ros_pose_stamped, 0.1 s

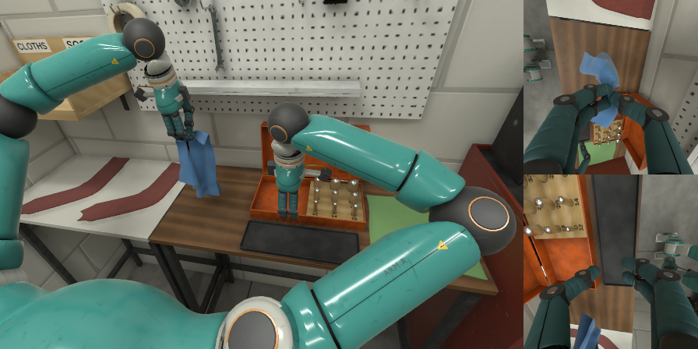R 429 -239 150, 17 -1 -99, -98 6 -17, 30, tips 0 -24 146, 12 23 147, -12 23 147. L 524 28 282, 26 -2 -96, 96 -4 26, 0, tips 0 6 142, 12 -7 144, -12 -6 145. Base. Camera -34 -280 596, 77 18 -61, 17 -98 -7
right_pose: {position: {x: 0.4287, y: -0.2391, z: 0.1502}, orientation: {x: -0.683, y: 0.725, z: -0.061, w: 0.059}}
right_gripper: {position: 0.0295}
right_thumb: {thumb_x: 0.0000, thumb_y: -0.0240, thumb_z: 0.1456}
right_index: {index_x: 0.0115, index_y: 0.0226, index_z: 0.1468}
right_middle: {middle_x: -0.0115, middle_y: 0.0227, middle_z: 0.1468}
left_pose: {position: {x: 0.5239, y: 0.0283, z: 0.2819}, orientation: {x: 0.715, y: 0.687, z: 0.090, w: 0.097}}
left_gripper: {position: 0.0000}
left_thumb: {thumb_x: 0.0000, thumb_y: 0.0059, thumb_z: 0.1424}
left_index: {index_x: 0.0115, index_y: -0.0068, index_z: 0.1445}
left_middle: {middle_x: -0.0115, middle_y: -0.0062, middle_z: 0.1446}
base: {forward: 0.0000, left: 0.0000, turn_left: 0.000}

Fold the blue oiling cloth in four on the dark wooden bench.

right_pose: {position: {x: 0.4285, y: -0.2392, z: 0.1503}, orientation: {x: -0.683, y: 0.725, z: -0.061, w: 0.059}}
right_gripper: {position: 0.0298}
right_thumb: {thumb_x: 0.0000, thumb_y: -0.0243, thumb_z: 0.1457}
right_index: {index_x: 0.0115, index_y: 0.0229, index_z: 0.1469}
right_middle: {middle_x: -0.0115, middle_y: 0.0225, middle_z: 0.1471}
left_pose: {position: {x: 0.5239, y: 0.0283, z: 0.2819}, orientation: {x: 0.715, y: 0.686, z: 0.090, w: 0.097}}
left_thumb: {thumb_x: 0.0000, thumb_y: -0.0054, thumb_z: 0.1362}
left_index: {index_x: 0.0115, index_y: 0.0030, index_z: 0.1401}
left_middle: {middle_x: -0.0115, middle_y: 0.0030, middle_z: 0.1403}
base: {forward: 0.0001, left: 0.0001, turn_left: 0.000}
